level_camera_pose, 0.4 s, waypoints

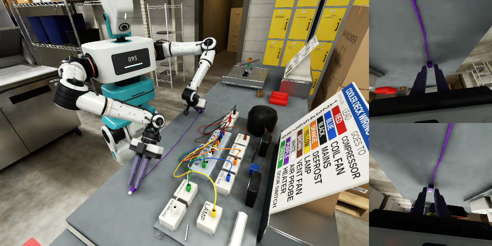R -213 571 443, -33 71 -63, 89 0 -46, 23. L 86 570 1011, 29 71 64, -91 -1 42, 23. Base. Camera 599, -2 55 83, 100 3 0
R447643361467571437589500454023 L521642503529571564409499542023 B500500500

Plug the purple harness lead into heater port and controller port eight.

R446645360468571437589500454023 L522645503530571564409499542023
